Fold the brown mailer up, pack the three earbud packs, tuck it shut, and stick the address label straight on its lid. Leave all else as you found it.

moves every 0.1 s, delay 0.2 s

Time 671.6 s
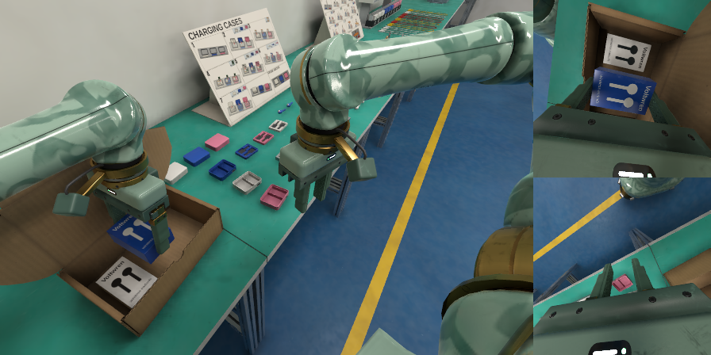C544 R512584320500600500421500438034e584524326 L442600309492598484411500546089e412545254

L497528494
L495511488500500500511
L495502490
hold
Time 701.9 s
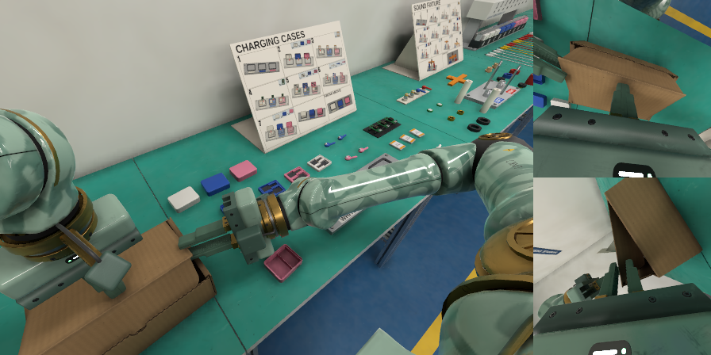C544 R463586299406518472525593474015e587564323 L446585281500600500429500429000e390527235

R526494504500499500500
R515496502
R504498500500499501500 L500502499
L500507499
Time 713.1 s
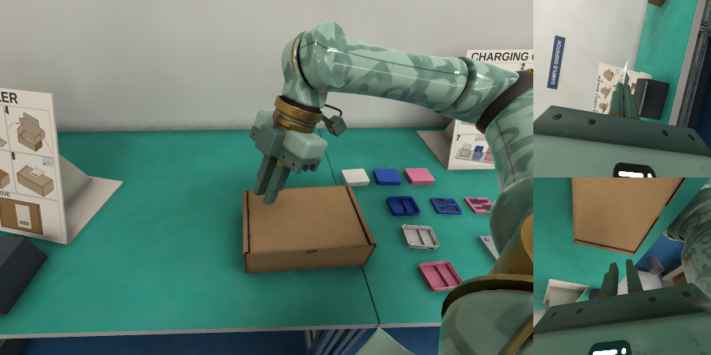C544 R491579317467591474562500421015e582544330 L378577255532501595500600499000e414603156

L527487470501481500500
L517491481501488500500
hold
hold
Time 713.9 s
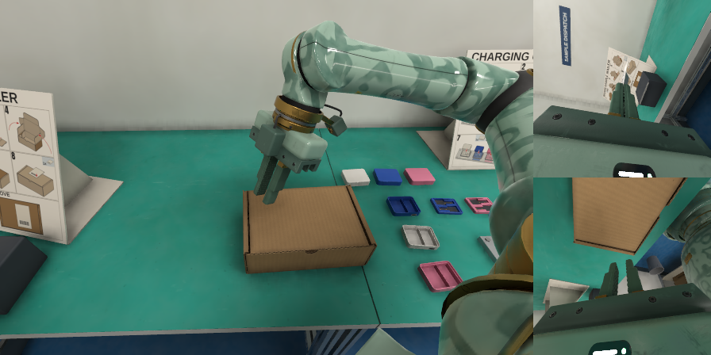C544 R491579317467591474562500421015e582544330 L390572242504500600500600500000e437605145

B493487457
B490484444
B488481436
B488481434
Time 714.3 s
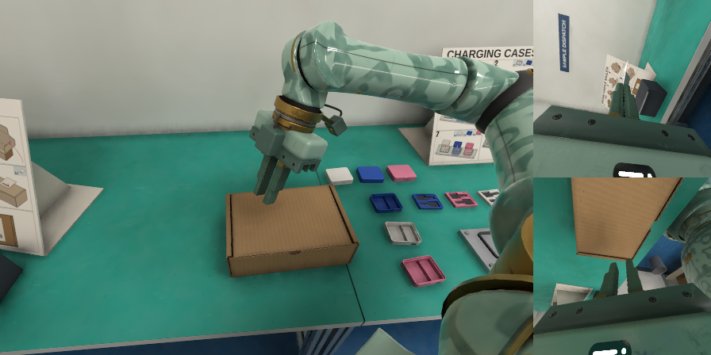C544 R491579317467591474562500421015e586544328 L390572242503500600500600500000e437605147

B489482439
B492486451
B495490467
B497496485
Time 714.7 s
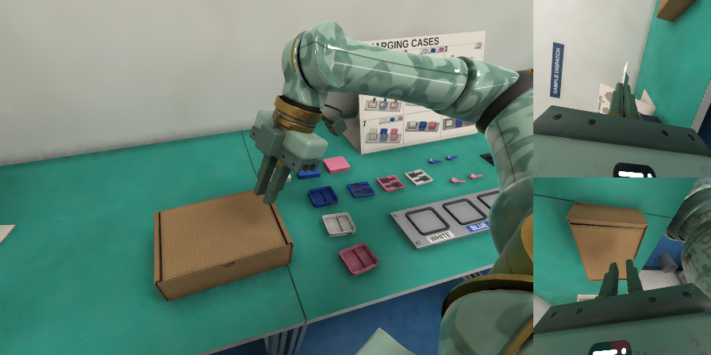C544 R491579317466591474562501421015e584544329 L390572242503500600500600500000e436605146

hold
hold
hold
hold
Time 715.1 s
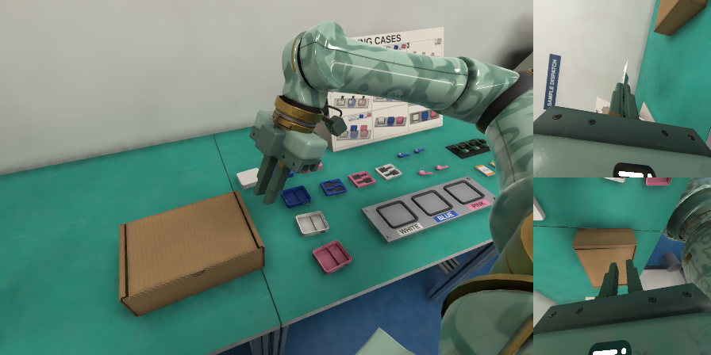C544 R491578317466591474562501421015e582544330 L390572242503500600500600500000e437605145

hold
hold
R479499504504505493485 L504492521496504495500
R458499509508510486500 L509485543492509490500
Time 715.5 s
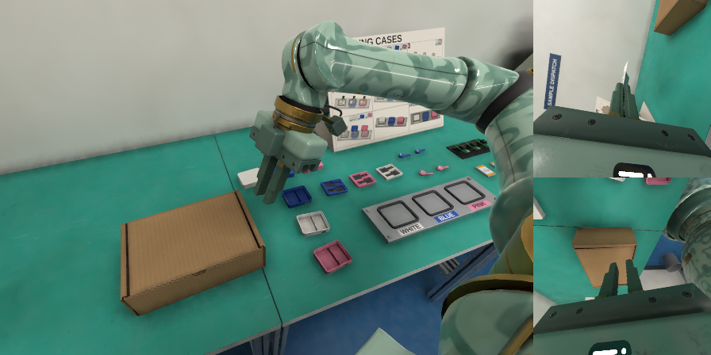C544 R491578317467591474562501421015e582544330 L390572242503500600500600500000e437605145

R446499512510511482500 L513488553493508492500e439487520
R448498511511512482500 L521493551496505496500e460498531
R450496510511512483500 L532495549499504498500e476506538
R454496510510511485500 L535497546500503499500e488512542
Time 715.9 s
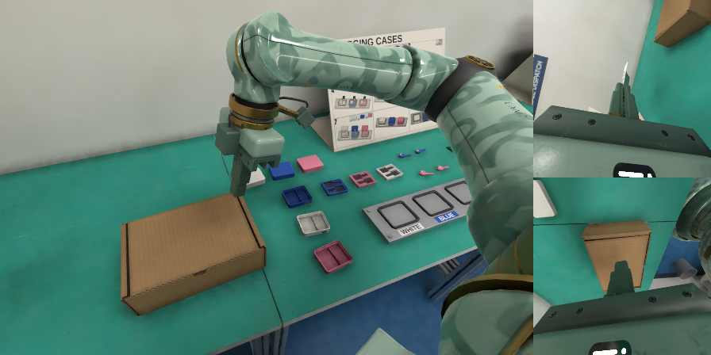C544 R474578320483598487551498414000e551538339 L395567260514507599509599491000e415601152

R471497506507507491500 L538499544501502500500e499517547
R490498502 L542499542501502501500e509520550
L546500539502502501500e519520549
R501499500 L548503538502502501500e529519547
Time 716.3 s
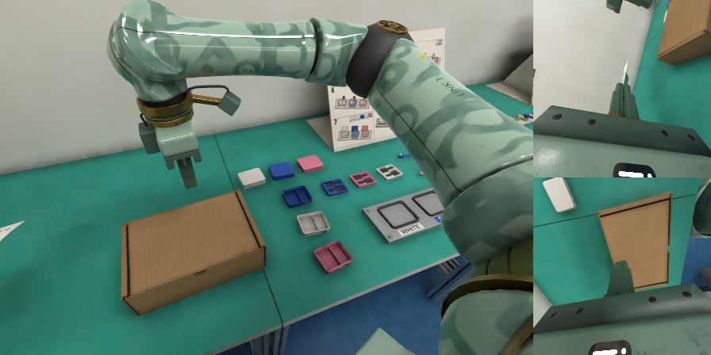C544 R459577323500600500539500408000e531531337 L410567280518507598510599491000e413607172

R499500499500500500500 L549507534502502502500e537518541
L550509529502502502500e542515532
L554512525502502502500
R501499500 L554516520502501503500
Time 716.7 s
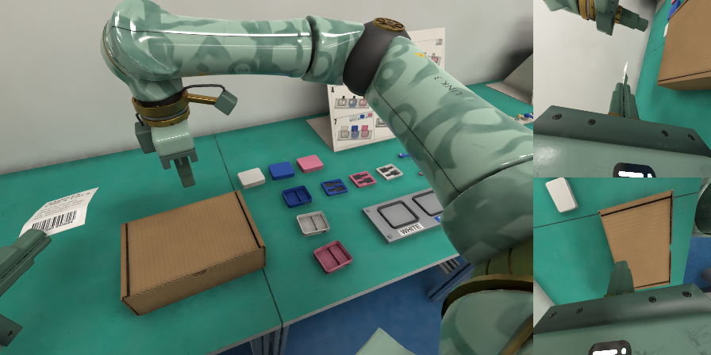C544 R458577323500600500539500408000e530531337 L429569295520505598507600494000e428615189

L554520513503501503500
L553523506503501503500
L551527498503501503500
L547527494503502503500
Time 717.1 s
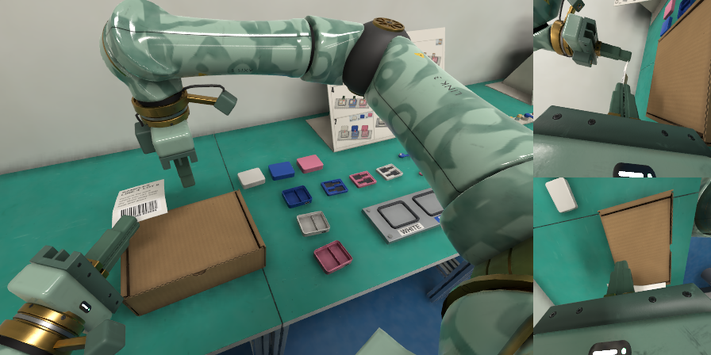C544 R458577323500600500539500408000e530531337 L449575303521502598504600497000e443618192

L529517494
L510507497
L501501499
hold
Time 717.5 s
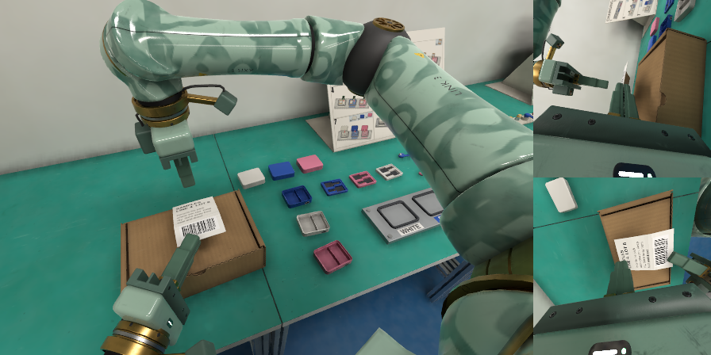C544 R458577323500600500539500408000e530531337 L467586302523500597500600500000e457618183

L500499500
hold
hold
R501499500
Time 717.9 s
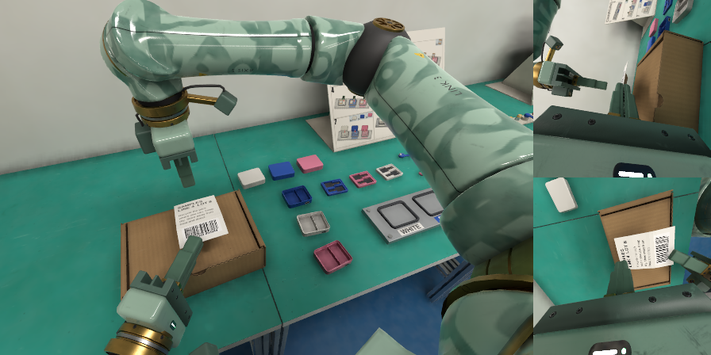C544 R458577323500600500539500408000e530531337 L467586302523500597500600500000e456618183

hold
R500499500
hold
hold
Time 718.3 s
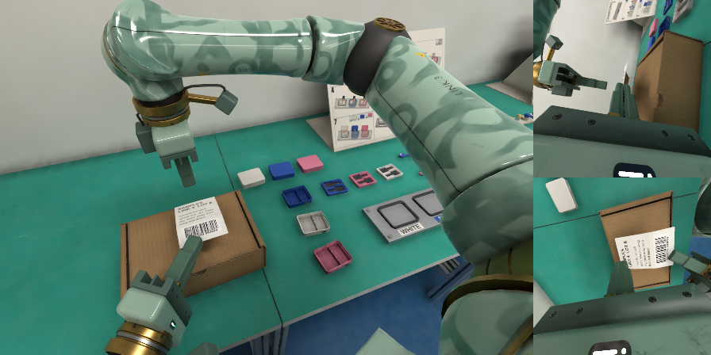C544 R458577323500600500539500408000e531531337 L467586302523500597500600500000e456618183

R500506497 L498504501
R499513495500501500500 L495509502
R498518495 L496513501
R499520497 L499513500
R501522498 L500513499
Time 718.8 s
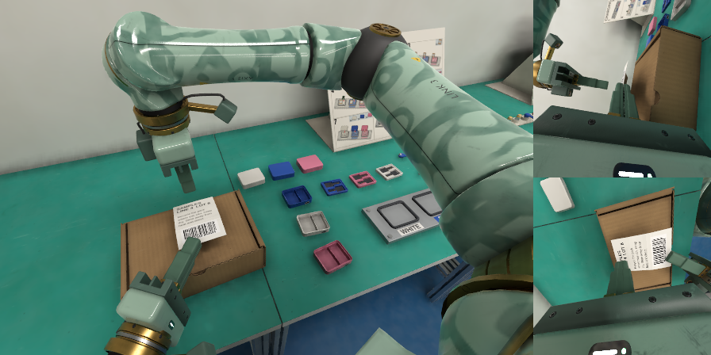C544 R458582321500600500538500408000e530533337 L466589302523500597500600500000e454618182

R501522498 L500511499
R501521498 L500509500
R501520498 L501506500
R501517499
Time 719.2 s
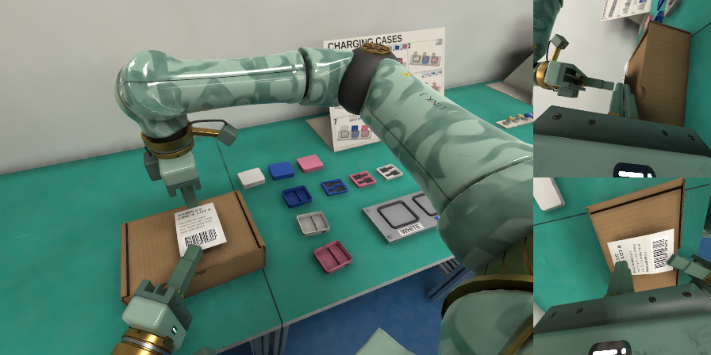C544 R458591321500600500538500408000e530539338 L465594302523500597500600500000e452618180

R501514499
R501511499
R500508500
R500507500
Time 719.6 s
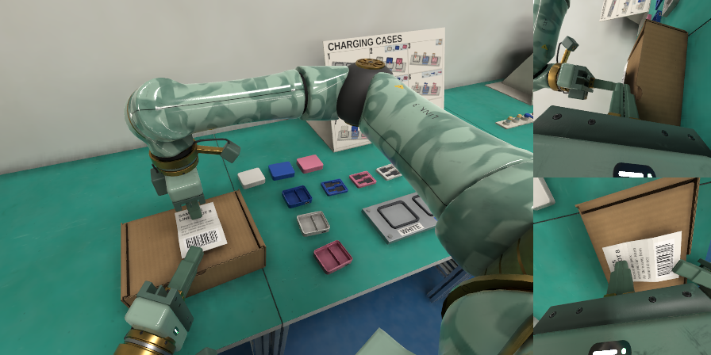C544 R458597321499600500538500408000e530543338 L465595303523500597500600500000e452618181

R500507500500500499500
hold
hold
L500498499500501500511
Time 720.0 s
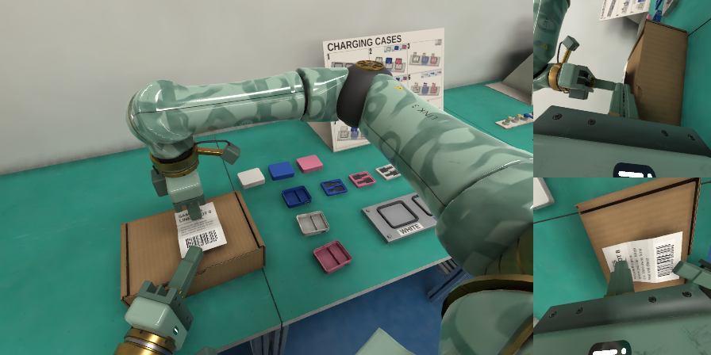C544 R458597321499600500538500408000e530544338 L465595303523500597500600500000e452618181

L500496498
L498499490
L494499479
L487498468
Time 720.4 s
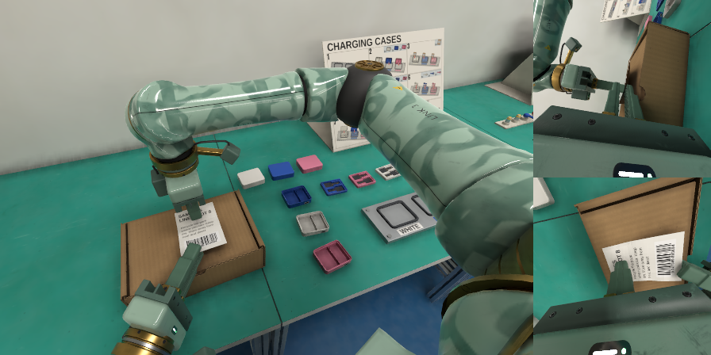C544 R458597321499600500538500408000e530544338 L465593301523500597500600500011e451618180

R501505499 L481496463
R502499495 L475490459
R504493489 L473484460
R508493480 L483487474
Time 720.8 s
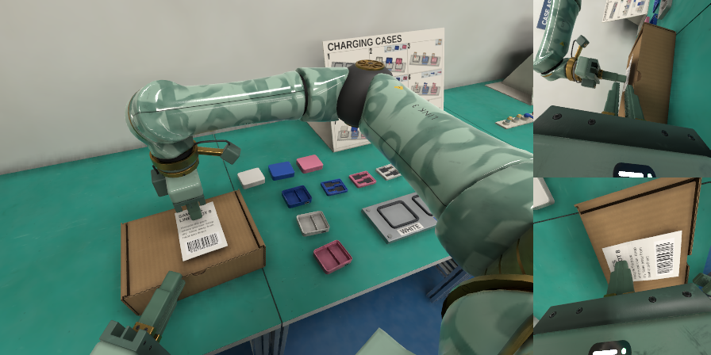C544 R458597320499600500538500407000e530543337 L458591285523500597500600500011e443615163

R509497477 L495494491
R507507484
R503512493
R501509497
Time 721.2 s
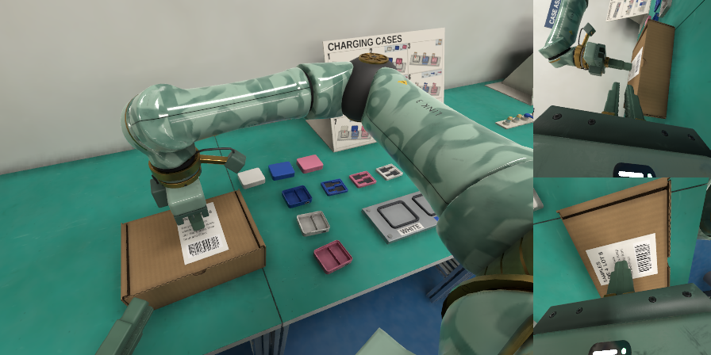C544 R461597312500600500538500408000e531542338 L454588279524500597500600500011e438612157

R501505497
R503498493
R505492487
R507492480
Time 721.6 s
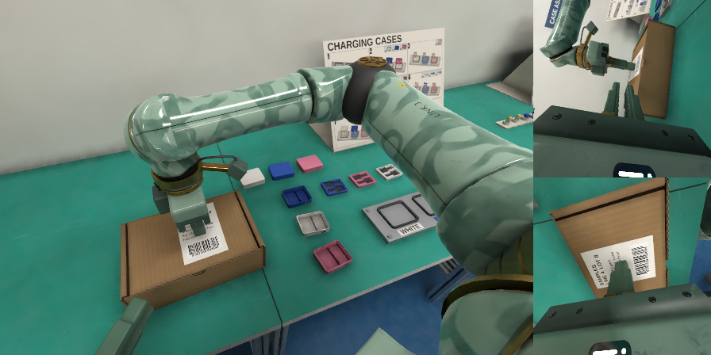C544 R462597311500600500538500408000e531542338 L454588279524500597500600500011e438612157

R509498477
R506507484
R503513492
R501510497
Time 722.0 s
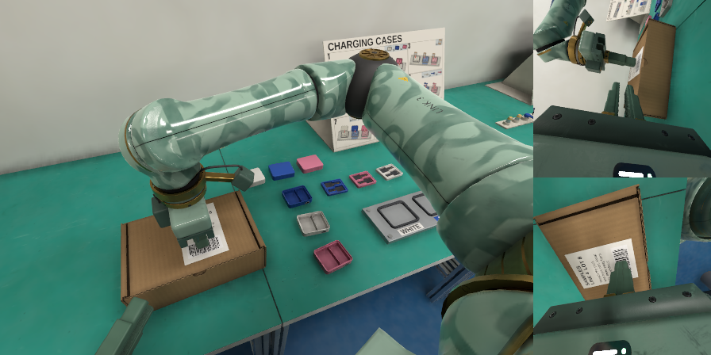C544 R465597303500600500538500408000e530540338 L454588279524500597500600500011e438612157

R501506499
R501506499500500499500
hold
hold
R501489499
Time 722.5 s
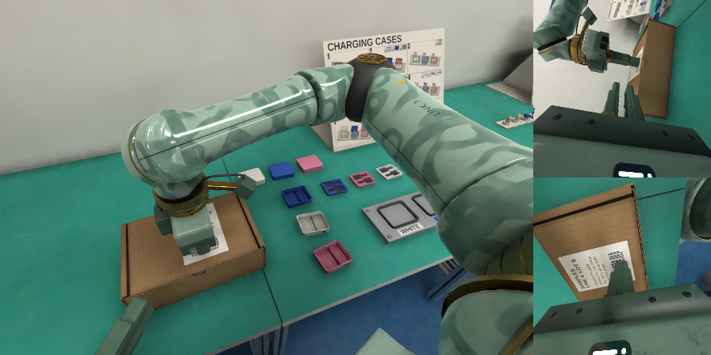C544 R465598303499600501538501407000e530541338 L454588279524500597500600500011e438612157

R503474499499500499540
R516469497499500500540
R533474494499500500532
R541478494
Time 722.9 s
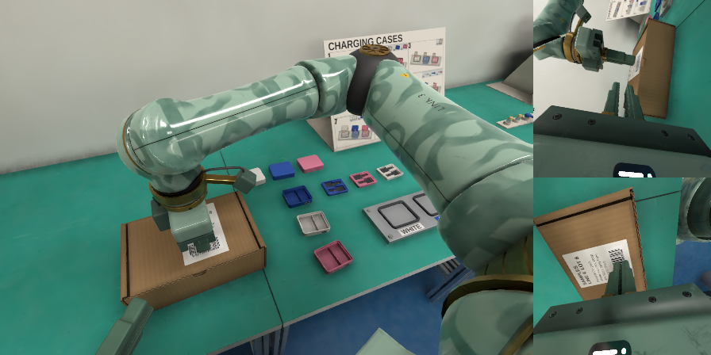C544 R467591302500600500538500408033e533535338 L454588279524500597500600500011e438612157

R541479494
R541479493
R541479492
R541479493
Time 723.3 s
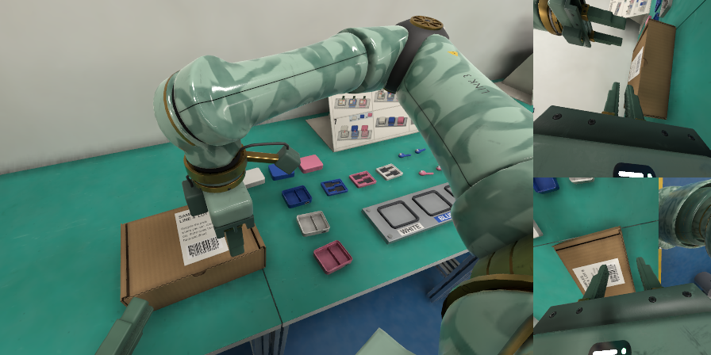C544 R483582301500600500538500408050e549528338 L454588279524500597500600500011e438612157

R539480494499500500500
R525487496
R509495498
L499500500500499500500
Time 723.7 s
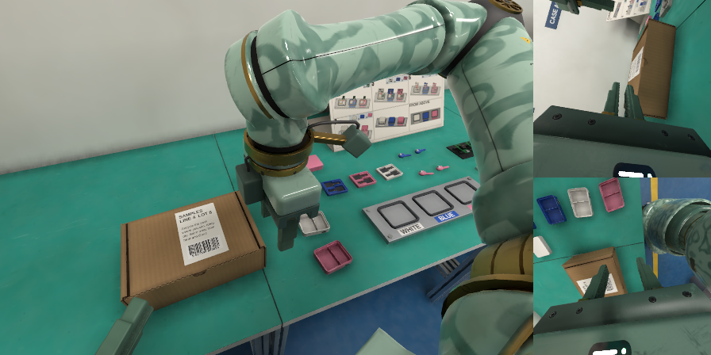C544 R500574299499600500538501408050e564524335 L454588279524500597500600500011e438612157

hold
hold
L492484501507500498539
L483469503514500496500
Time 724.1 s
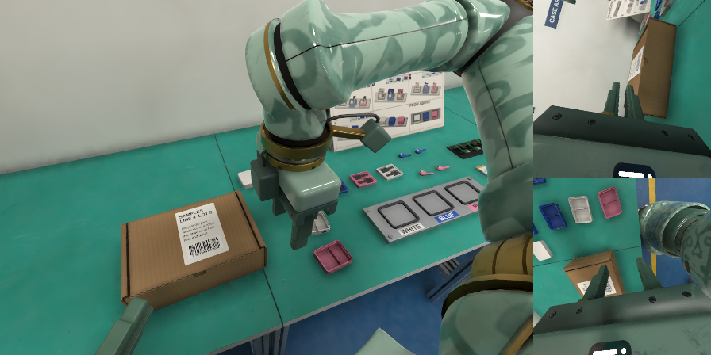C544 R501573298500600500538500408050e564524335 L454588279523500597500600500011e439612157

L478464504517500496500
L479466504516500496500
L488478502510500498500
L496492500
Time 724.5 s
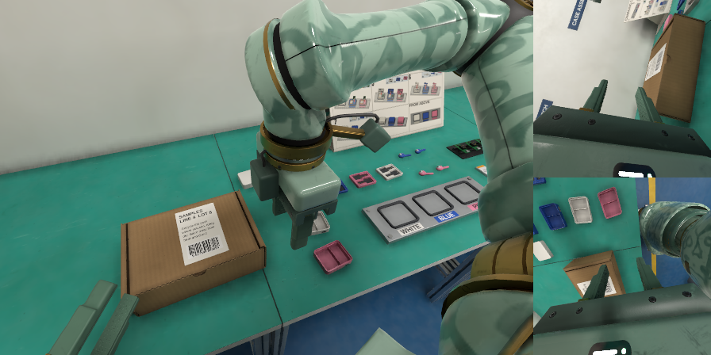C544 R501573298500600500538500408050e564524335 L447576280522480595505598519050e426610160

hold
L500500499501500500500
hold
hold
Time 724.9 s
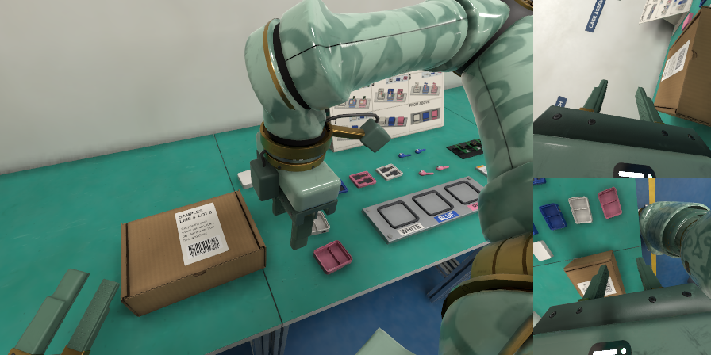C544 R501573298500600500538500408050e564524335 L444572280522475594506597525050e423609160

hold
hold
hold
hold
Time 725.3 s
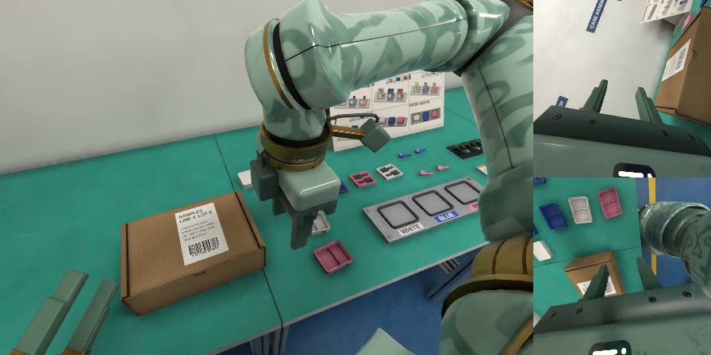C544 R501573298500600500538500408050e564524335 L444573280522474594506596526050e423609160

hold
hold
hold
hold
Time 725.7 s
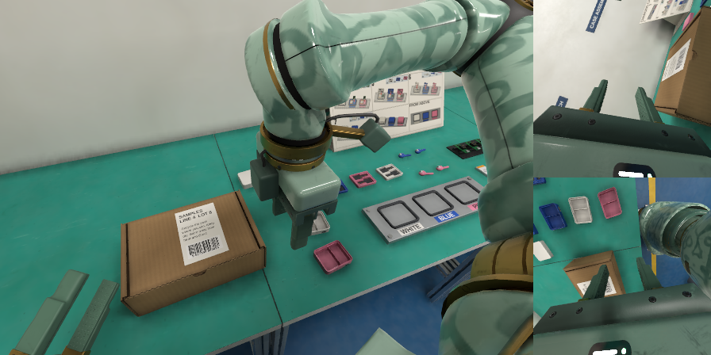C544 R501573298500600500538500408050e564524335 L444573280522474594506596526050e423609160

hold
hold
hold
hold
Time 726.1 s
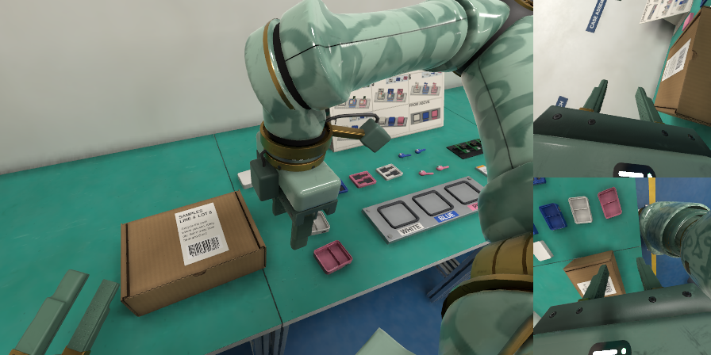C544 R501573298500600500538500408050e564524335 L444573280522474594506596526050e423609160

done
